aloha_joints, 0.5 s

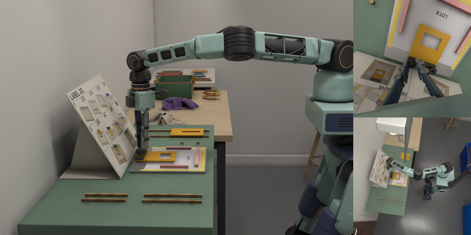R joints -32 80 -71 64 -108 -78 117, 670 21 56, 1 0 -100, -57 82 -1, 23. Torso joints 418. Base. Camera 424 1607 514, 8 -97 -23, -100 -7 -2
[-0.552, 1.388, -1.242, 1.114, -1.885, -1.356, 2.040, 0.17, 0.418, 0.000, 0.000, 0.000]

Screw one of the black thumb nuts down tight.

[-0.565, 1.413, -1.286, 1.123, -1.841, -1.376, 2.693, 0.00, 0.418, 0.000, 0.000, 0.000]
